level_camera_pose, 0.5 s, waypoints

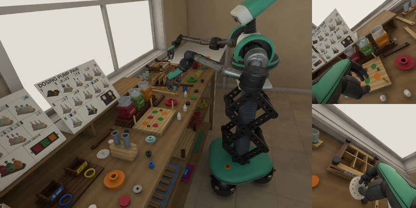R 103 519 1872, 1 100 1, -79 0 61, 4, tips 15 37 124, 24 56 125, 6 56 125, -10 42 59, -22 41 54. L 64 465 1016, 1 100 1, 97 0 -26, 16, tips 15 -31 125, 24 -62 125, 6 -62 126, -10 -40 66, -21 -39 59. Base. Camera 670, -5 48 87, 99 10 0
R526630718501600501421500561004t500500500i500500500m500500500r500500500l500500500 L516616504501600501597500474016t500500500i500500500m500500500r500500500l500500500 B500500500

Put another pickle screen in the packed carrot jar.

R516617695500600500415500553000t499507498i499496499m500496499r500501498l500500499 Lm500499500
